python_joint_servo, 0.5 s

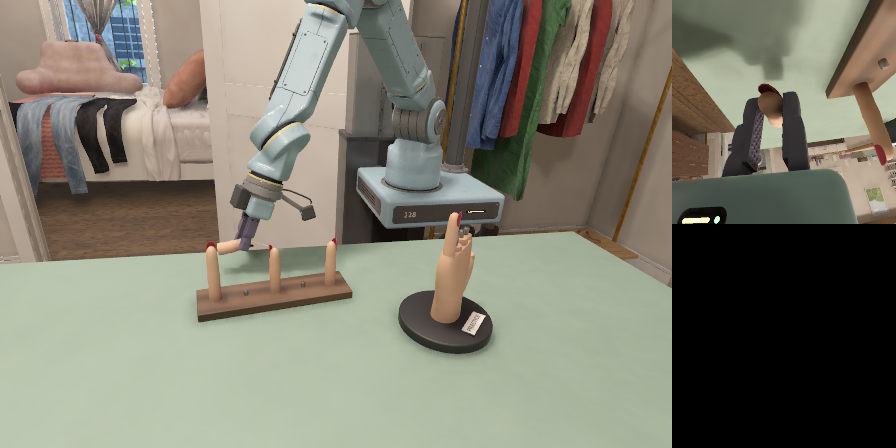R joints 49 41 -3 109 -29 10 46, 404 -450 855, 17 -36 -92, 95 29 7, 18. Torso joints 500. Camera 1066 -439 1178, -89 21 -40, 21 98 4
arm.servo_j([0.849, 0.719, -0.050, 1.895, -0.501, 0.167, 0.810])
arm.gripper.move(0.018)
torso.move(0.500)

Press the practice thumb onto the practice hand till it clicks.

arm.servo_j([1.098, 0.623, 0.370, 1.863, -0.318, 0.564, 0.635])
arm.gripper.move(0.000)
